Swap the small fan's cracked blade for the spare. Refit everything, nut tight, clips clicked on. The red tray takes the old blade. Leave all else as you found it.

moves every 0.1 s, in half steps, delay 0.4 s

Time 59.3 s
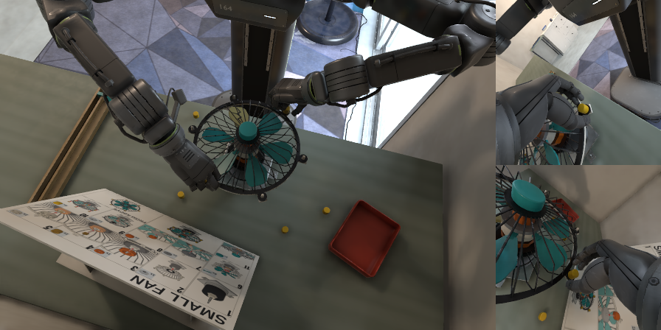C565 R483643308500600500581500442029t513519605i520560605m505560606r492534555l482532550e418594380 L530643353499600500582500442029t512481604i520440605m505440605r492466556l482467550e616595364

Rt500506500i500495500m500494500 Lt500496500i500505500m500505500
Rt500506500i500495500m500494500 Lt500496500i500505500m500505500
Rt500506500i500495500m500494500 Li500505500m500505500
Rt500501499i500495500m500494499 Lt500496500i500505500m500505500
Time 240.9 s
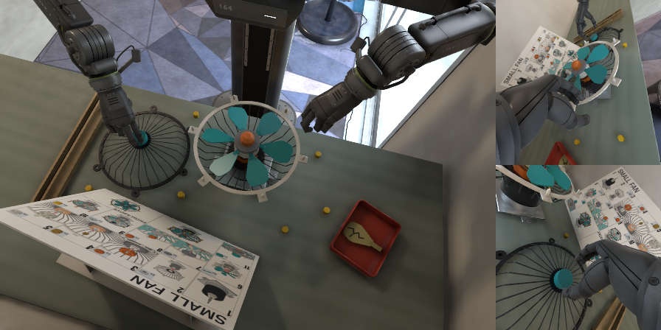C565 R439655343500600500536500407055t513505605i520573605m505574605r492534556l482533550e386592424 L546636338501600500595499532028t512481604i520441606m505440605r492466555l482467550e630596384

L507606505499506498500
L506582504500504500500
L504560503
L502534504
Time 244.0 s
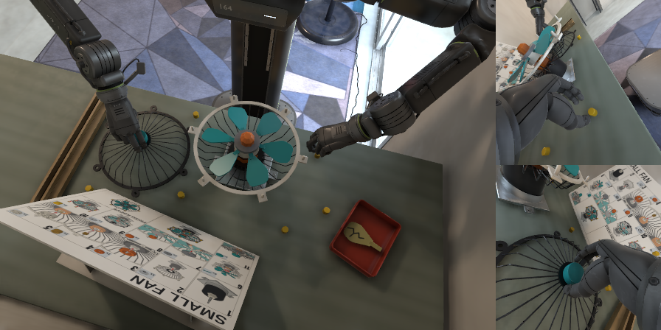C565 R439665344500600500536500407044t513511605i520567605m505568605r492534556l482533550e386596422 L556668340500600500600500497028t512481604i520440605m505440605r492466555l482467550e631603385

Rt500504500i500495500m500495500
Rt500499500i500498500m499500500
Rt501514497i499494499m500494498r500500499l501500499
Rt502529491i499487496m500487495r500500497l501500498
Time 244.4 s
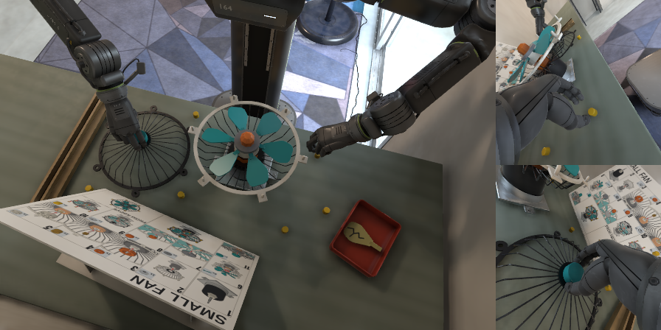C565 R439665344500600500536500407034t513515605i520561605m505562605r492534556l482533550e386596422 L556668340500600500600500497028t512481604i520440605m505440605r492466555l482467550e631603385

Rt504538484i498482494m500482492
Rt504536485i498482494l501500498
Rt504537484i497480493m499481492r500500498l500500498
Rr500500498
Rr500500498l500500498
hold
Rr500500498l501501498
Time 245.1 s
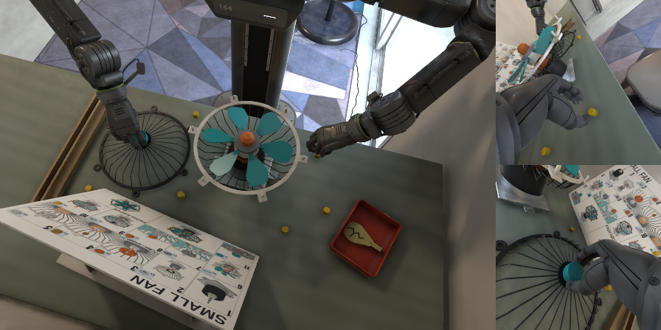C565 R439665344500600500536500407028t513518604i520559605m506559605r492534552l482533547e386596422 L556668340501600500600500497028t512481604i520440605m505440605r492466555l482467550e631603385

R499492503
R499482503
R501466502r500501498l500500498
R501452502
R501432502
R499414503e501468515
R501398502e502460517
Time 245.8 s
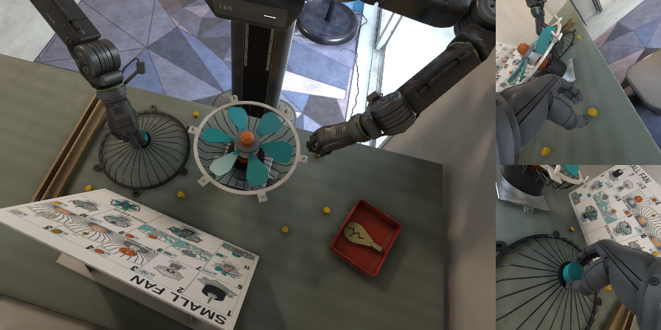C565 R439663344500600500536500407028t512518604i520559605m506560605r492534549l483534545e386596422 L556668340501600500600499497028t512481604i520440605m505440605r492466555l482467550e631603385

R501388502t506536484r499501499l500501500
R502384504
R501382502
R502382504
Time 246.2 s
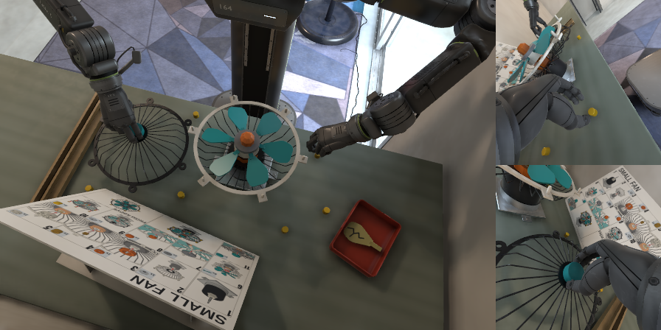C565 R438652344500600500536500407028t512518604i520559605m506560605r492534548l482534543e386591425 L556668340500600500600500497028t512481604i520440605m505440605r492466555l482467550e631603385

R504384503e510462502
R523400498500498500500e516456488
R556428491500492500500e524452466
R586458485500488500500e533454444
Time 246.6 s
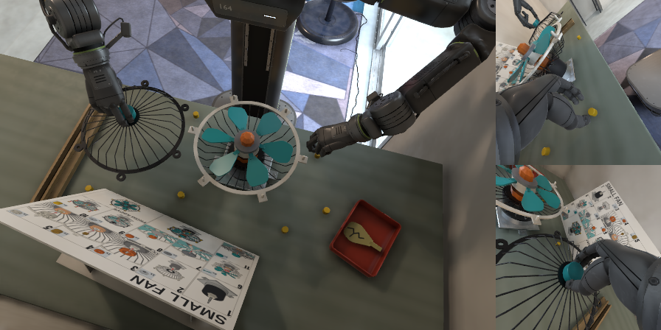C565 R439633344500600500536500407028t514518604i520559605m506559605r491535547l482535543e387586427 L556668340500600500600500497028t512481604i520440605m505440605r492466555l482467550e631603385

R604480481500486500500e537458433
R610494480500486500500e544462425
R613498481499486498500e549466423
R613500481499486498500e555466425
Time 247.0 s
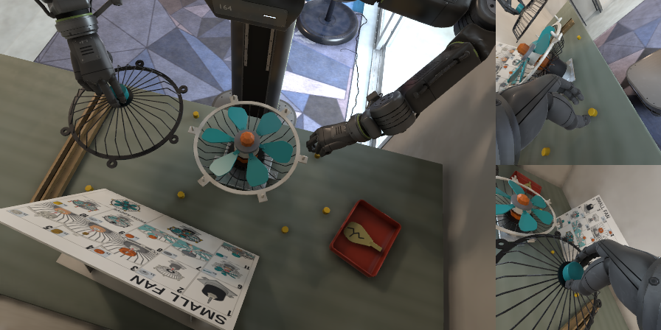C565 R444618343500600500539500408028t514518604i520559605m506559605r491535547l482535543e390578423 L556668340501600500600499497028t512481604i520440605m505440605r492466555l482467550e631603385

R613498481499486498500
R613498481500486500500
R615498480500486500500
R613500481499486498500e574480429
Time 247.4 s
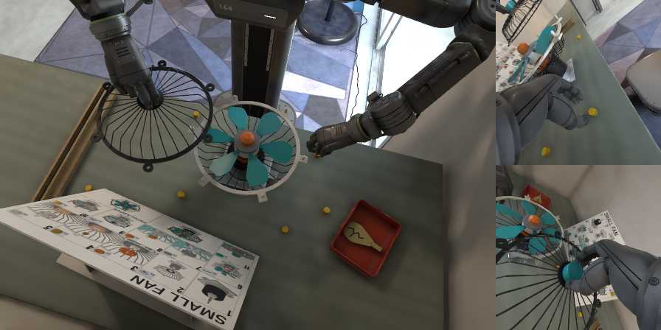C565 R459617340499600500545500411028t514518604i520559605m506559605r491535547l482535543e396573414 L556668340501600500600499497028t512481604i520440605m505440605r492466555l482467550e631603385

R612498479499486498500e577482434
R610498480499486498500e579486438
R607500482497486499500
R591508485497488499500t503536484r500501500
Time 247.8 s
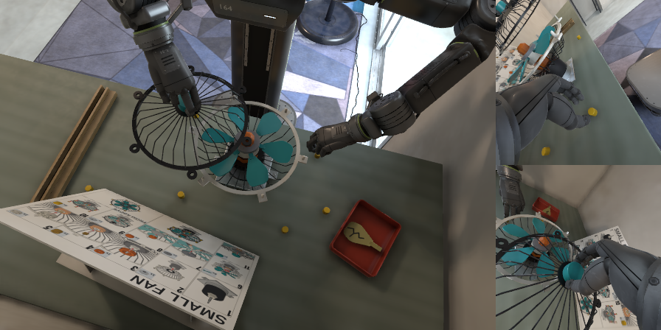C565 R481617336499600501553501415028t514518604i520559605m506559605r491535547l482535543e409567399 L556668340501600500600499497028t512481604i520440605m505440605r492466555l482467550e631603385

R568522489
R541532493499494498500
R519540498
R505532502
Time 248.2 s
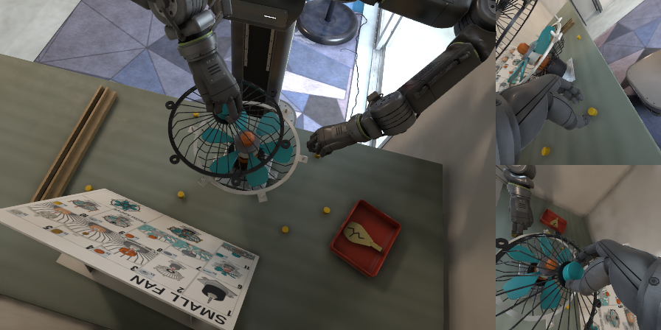C565 R499617332499600500559501420028t514518604i520559605m506559605r491535547l482535543e422566389 L556668340500600500600500497028t512481604i520440605m505440605r492466555l482467550e631603385

R499520503
hold
hold
hold
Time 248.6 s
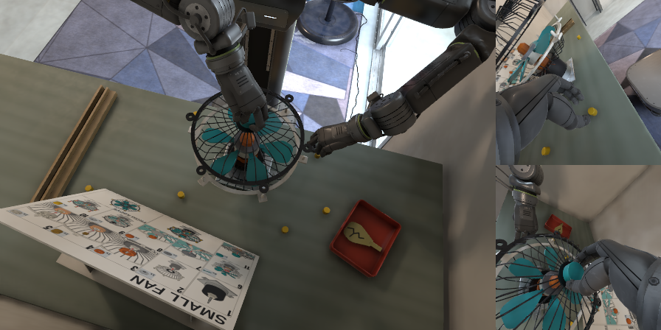C565 R506623331500600500562500422028t513518604i520559605m506559605r491536547l482535543e426568385 L556668340500600500600500497028t512481604i520440605m505440605r492466555l482467550e631603385

hold
hold
hold
hold
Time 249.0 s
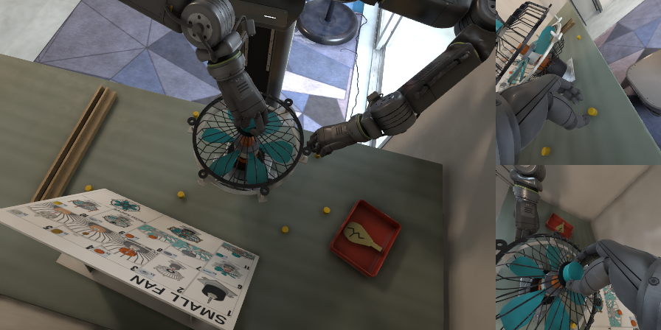C565 R507625331500600500562500422028t513518604i520559605m506559605r491536547l482535543e426568385 L556668340500600500600500497028t512481604i520440605m505440605r492466555l482467550e631603385

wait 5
R497498504
hold
hold
hold
R499500503
R499504503
R496508502
R496512502500502500500e504500498
R496512502
